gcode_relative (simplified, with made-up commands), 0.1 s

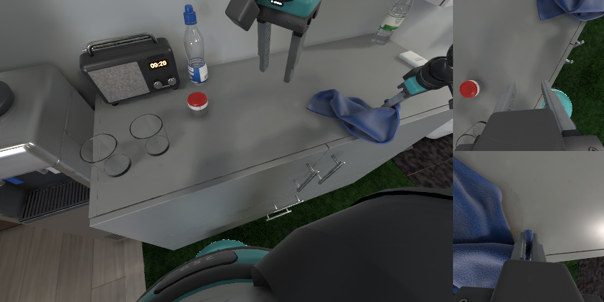R 308 -645 894, 26 -24 -94, -10 -97 22, 7. L 341 -215 1091, 15 -22 -96, -84 -54 -1, 42. Camera 75 -23 1298, 51 -18 -84, -33 -94 0

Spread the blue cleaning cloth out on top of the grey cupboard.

T1 G91 G1 X18.9 Y-6.1 Z-0.8 A0.7 B0.4 C-0.2 S5.9
